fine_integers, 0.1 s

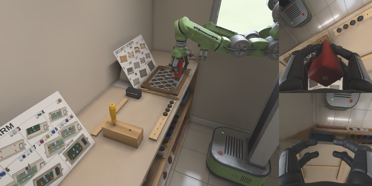R 460 -194 69, 0 0 -100, -10 100 0, 36, tips 18 -26 131, 18 26 131, -18 26 131, -18 -26 131. L 535 325 193, 0 0 -100, 51 86 0, 21, tips 19 18 145, 18 -18 144, -18 -16 145, -18 17 144. Base. Camera 320 1267 676, 37 -74 -56, -90 -44 -3
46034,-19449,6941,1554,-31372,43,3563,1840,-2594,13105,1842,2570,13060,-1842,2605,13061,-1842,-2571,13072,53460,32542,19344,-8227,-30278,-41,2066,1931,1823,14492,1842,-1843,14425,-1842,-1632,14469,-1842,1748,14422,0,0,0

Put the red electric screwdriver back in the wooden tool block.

45944,-19494,6970,1553,-31380,14,3579,1840,-2625,13177,1842,2577,13052,-1842,2648,13049,-1842,-2580,13064,53385,32505,20656,-8233,-30301,-49,509,1652,-302,13586,2542,1352,12816,-1142,1493,12761,-1142,-1448,12622,1,-6,1
